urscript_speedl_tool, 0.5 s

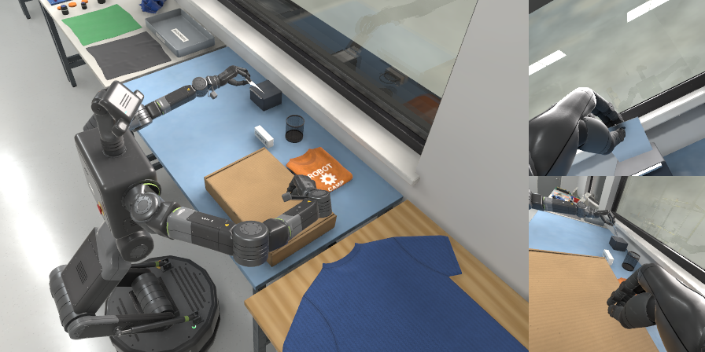R 100 1214 1037, -33 89 31, 0 -33 94, 0, tips 15 41 124, 21 51 126, 4 50 125, -12 51 122, -27 53 109. L -67 1211 1705, 81 53 26, -45 84 -31, 0, tips 15 -42 123, 21 -52 125, 4 -53 124, -12 -51 121, -28 -51 109. Base. Camera 1385, 0 74 68, 100 -1 0

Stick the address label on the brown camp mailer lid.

speedl(in_tool([0.000, 0.001, 0.000, 0.00, 0.00, 0.00]), a=5) # right
rq_move(254) # right
set_thumb([0.000, 0.000, 0.000]) # right
set_index([0.000, 0.000, 0.000]) # right
set_middle([0.000, 0.000, 0.000]) # right
set_ring([0.000, 0.000, 0.000]) # right
set_little([0.000, 0.000, 0.000]) # right
speedl(in_tool([0.138, 0.064, -0.092, 0.02, 0.01, 0.00]), a=5) # left
rq_move(255) # left
set_thumb([0.000, 0.000, 0.000]) # left
set_index([0.000, 0.000, 0.000]) # left
set_middle([0.000, 0.000, 0.000]) # left
set_ring([0.000, 0.000, 0.000]) # left
set_little([0.000, 0.000, 0.000]) # left
set_base([0.000, 0.000, 0.000])
